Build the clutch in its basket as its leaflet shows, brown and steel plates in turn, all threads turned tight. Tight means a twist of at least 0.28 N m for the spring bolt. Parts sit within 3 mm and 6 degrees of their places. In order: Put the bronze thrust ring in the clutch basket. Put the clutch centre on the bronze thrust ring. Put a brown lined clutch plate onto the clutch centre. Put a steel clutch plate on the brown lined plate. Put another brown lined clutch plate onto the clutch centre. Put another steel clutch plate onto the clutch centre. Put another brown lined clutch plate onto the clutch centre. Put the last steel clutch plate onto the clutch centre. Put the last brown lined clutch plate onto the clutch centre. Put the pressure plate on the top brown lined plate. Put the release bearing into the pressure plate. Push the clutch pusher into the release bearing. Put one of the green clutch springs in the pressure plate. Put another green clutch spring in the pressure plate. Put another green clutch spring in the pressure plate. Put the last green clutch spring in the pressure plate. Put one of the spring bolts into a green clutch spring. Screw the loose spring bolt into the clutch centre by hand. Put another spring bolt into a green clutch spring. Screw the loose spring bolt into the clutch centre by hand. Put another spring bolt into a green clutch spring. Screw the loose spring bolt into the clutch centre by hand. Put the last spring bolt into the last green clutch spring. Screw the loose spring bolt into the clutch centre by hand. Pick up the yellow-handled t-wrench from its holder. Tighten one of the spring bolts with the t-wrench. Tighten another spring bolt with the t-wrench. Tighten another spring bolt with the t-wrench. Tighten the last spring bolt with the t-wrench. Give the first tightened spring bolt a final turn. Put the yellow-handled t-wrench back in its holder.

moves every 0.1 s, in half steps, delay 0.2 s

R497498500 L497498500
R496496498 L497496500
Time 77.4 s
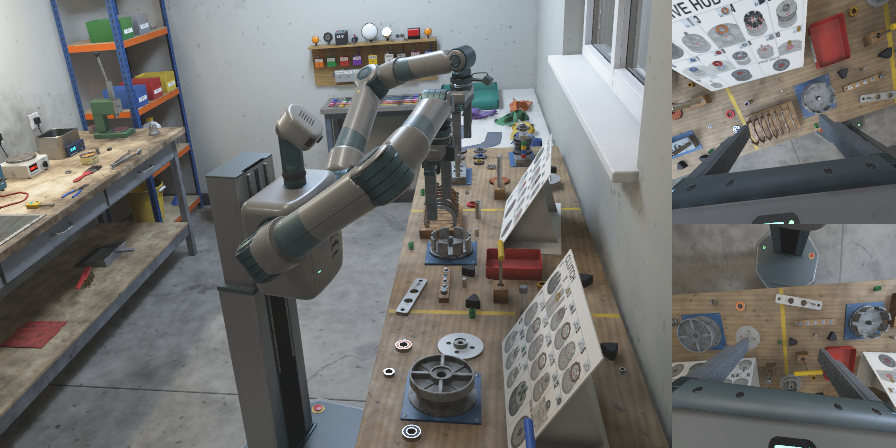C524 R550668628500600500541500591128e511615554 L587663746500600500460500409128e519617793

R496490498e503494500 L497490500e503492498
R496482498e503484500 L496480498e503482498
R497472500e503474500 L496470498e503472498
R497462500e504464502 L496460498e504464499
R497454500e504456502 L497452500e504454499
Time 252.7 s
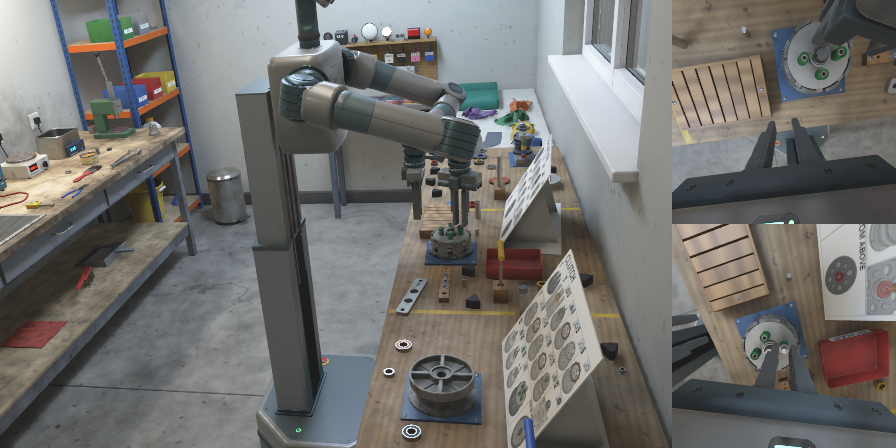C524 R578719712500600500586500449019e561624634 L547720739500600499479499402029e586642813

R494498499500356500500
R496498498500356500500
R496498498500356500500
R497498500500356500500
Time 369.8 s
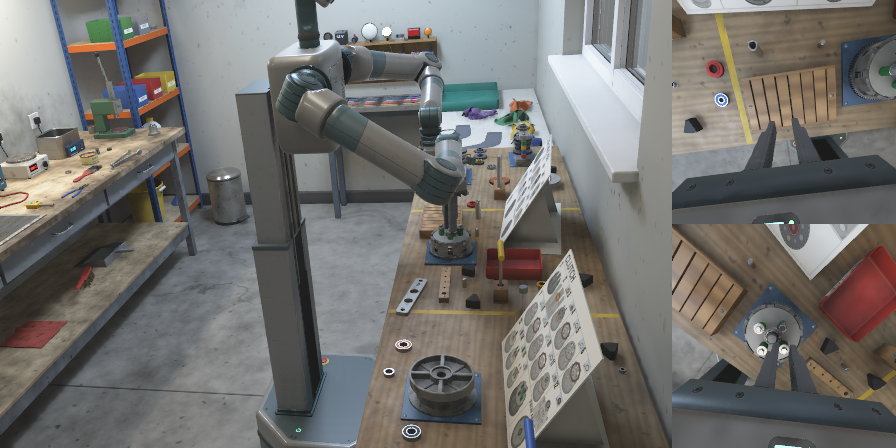C524 R569719706500600499545500411019e547647625 L565715776500600500480500402029e572622857

R497498500500362500500
R496498498501362502500
R496498498501362502500
R496498498501362502500
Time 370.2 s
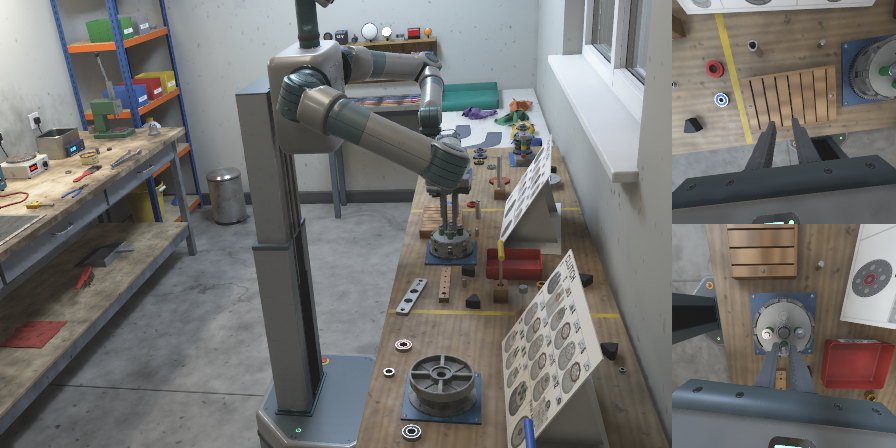C524 R569719706501600500597499474019e552638625 L565715776500600500480500402029e572622857

R496498498500362500500
R496498498500362500500
R496498498500360500500e521448509
R496498498500360500500
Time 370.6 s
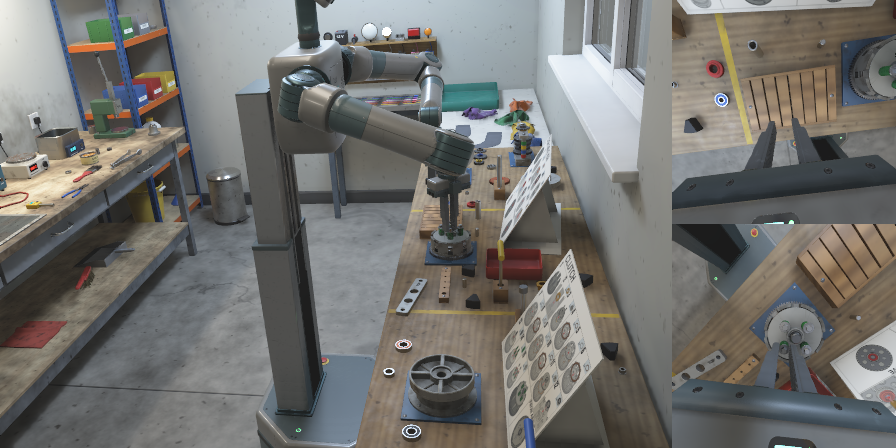C524 R569719706500600500578500562019e556628626 L565715776500600500480500402029e572622857

R498498497500360500500
R499498498500386500500
R499498498500432500500
R498498497500472500500
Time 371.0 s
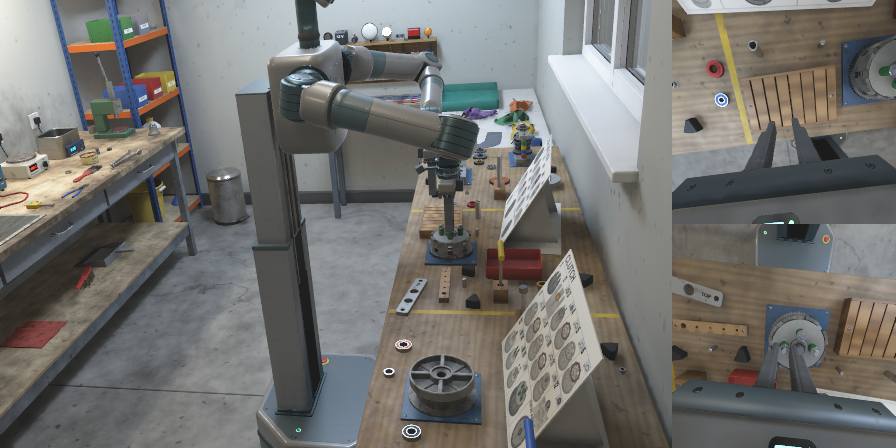C524 R568719706500600500516500599019e559621627 L565715776500600500480500402029e572622857

hold
hold
R497498500
R497498500500502500481
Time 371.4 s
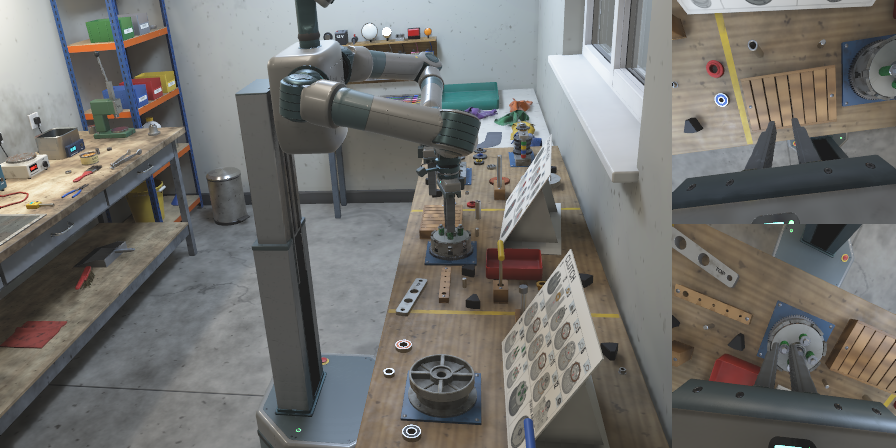C524 R568719706500600500496500600019e560618628 L565715776500600500480500402029e572622857

hold
R497498500500500500500
hold
R497498500500524500500
R497498500500570500500
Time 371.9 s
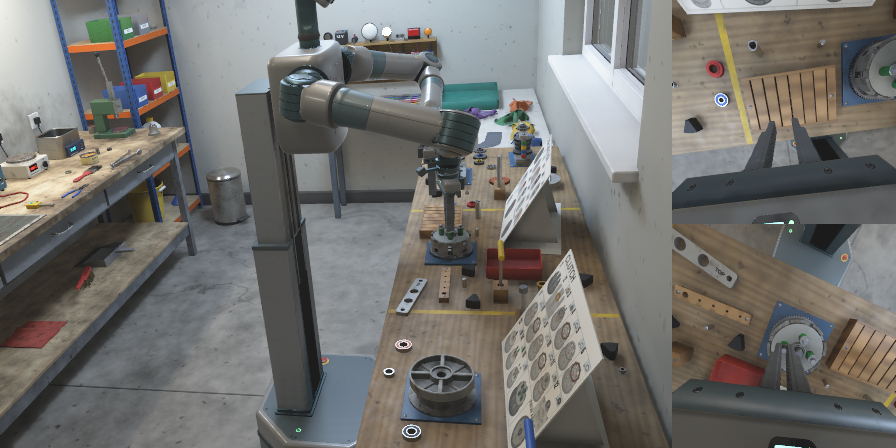C524 R568719706500600500496500600009e560619628 L565715776500600500480500402029e572622857

R497498500500610500500e486534488
R497500500500632500500
R497500500500638500500
R497500500500640500500
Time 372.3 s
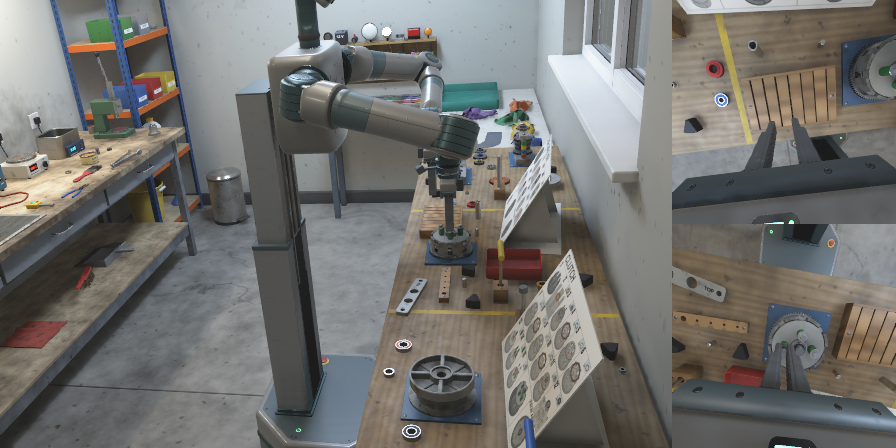C524 R568719706500600500529500596009e559622627 L565715776500600500480500402029e572622857

R497500500500640500500
R498500501500638500500e480544492
R498500501502638499500
R498500501502638499500
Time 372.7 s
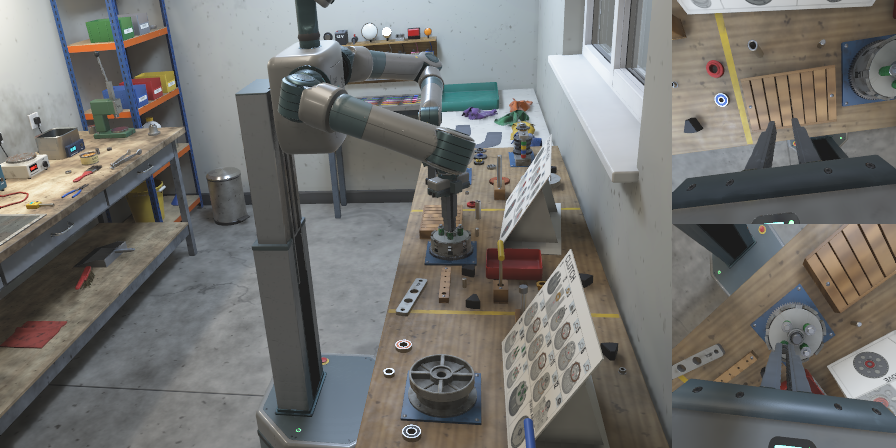C524 R568719706500600500590500543009e555630625 L565715776500600500480500402029e572622857

R498500501500640500500
R497500500500640500500
R497500500500640500500
R497500500502638499500e476548500
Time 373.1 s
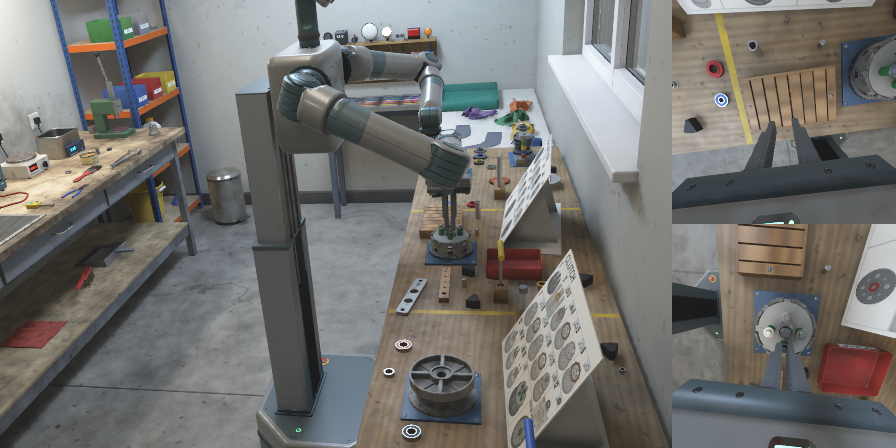C524 R569719706500600500593500462009e551638625 L565715776500600500480500402029e572621857

R497500500500638500500
R500500500500638500500
R498500501500638500500
R497500500499640498500
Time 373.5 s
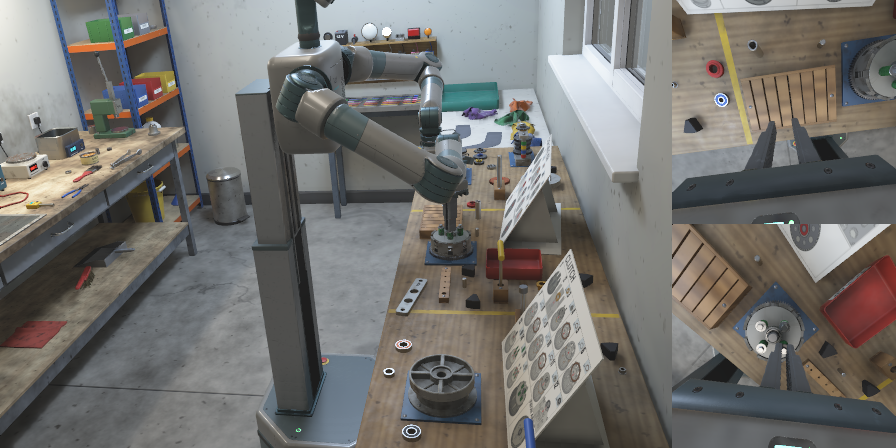C524 R569719706500600500534500406009e547647624 L565715776500600500480500402029e572622857

R497500500499640498500
R497500500500640500500
R497500500500614500500
R498500501500568500500
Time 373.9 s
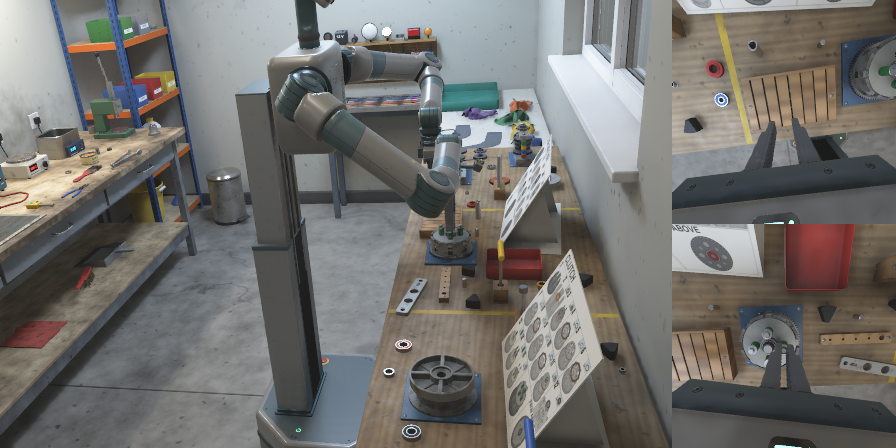C524 R569719706500600500452499412009e542657626 L565715776500600500480500402029e572622857

hold
hold
hold
R500500500502500499510
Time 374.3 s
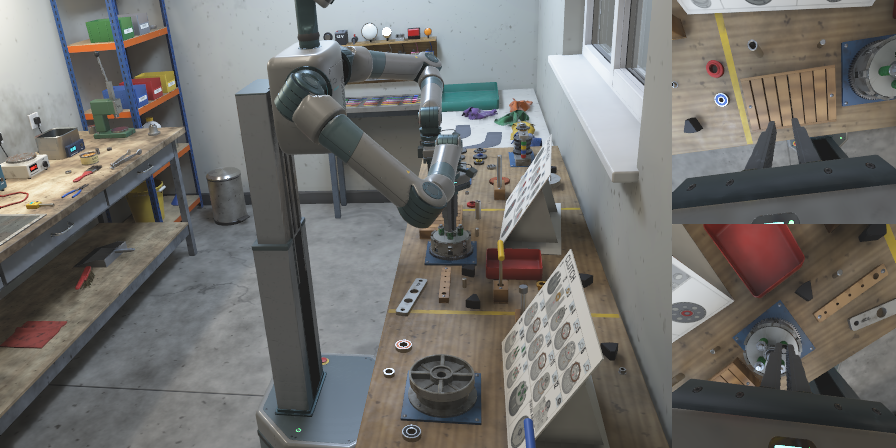C524 R569719706499600500416499446009e538663628 L565715776500600500480500402029e572622857

hold
hold
R497498500
hold
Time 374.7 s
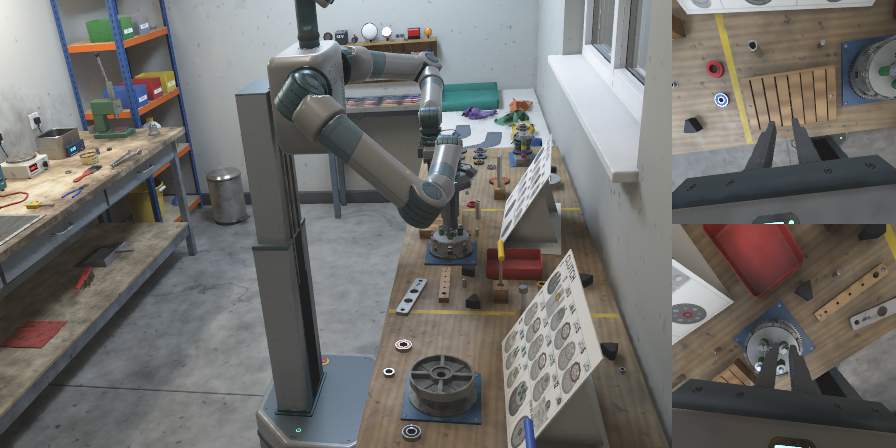C524 R569720706500600500415500447019e538663628 L565715776500600500480500402029e572622857

hold
R496496498
R499486498e509486499
R500474493500498500500e521466488
R508464467500490500500e523440464
R518460436500480500500e511432440
